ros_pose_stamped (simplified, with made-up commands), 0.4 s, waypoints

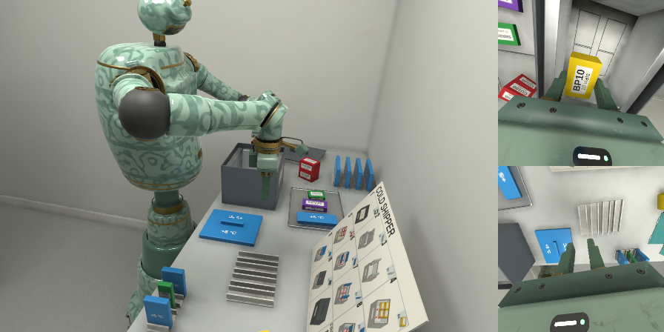R 399 -332 1092, -1 -1 -100, 2 -100 1, 24. L 391 90 1018, -1 0 -100, -99 15 1, 51. Base. Camera 402 -1016 1498, -6 90 -44, 100 8 2
right_pose: {position: {x: 0.3990, y: -0.3323, z: 1.0923}, orientation: {x: 1.000, y: 0.010, z: -0.004, w: 0.004}}
right_gripper: {position: 0.0245}
left_pose: {position: {x: 0.3912, y: 0.0899, z: 1.0181}, orientation: {x: 0.653, y: -0.757, z: -0.003, w: 0.005}}
left_gripper: {position: 0.0510}
base: {forward: 0.0000, left: 0.0000, turn_left: 0.000}

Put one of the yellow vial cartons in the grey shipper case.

right_pose: {position: {x: 0.3988, y: -0.3322, z: 1.0924}, orientation: {x: 1.000, y: 0.010, z: -0.004, w: 0.004}}
left_pose: {position: {x: 0.3928, y: 0.0896, z: 0.9569}, orientation: {x: 0.653, y: -0.757, z: -0.001, w: 0.004}}
left_gripper: {position: 0.0485}
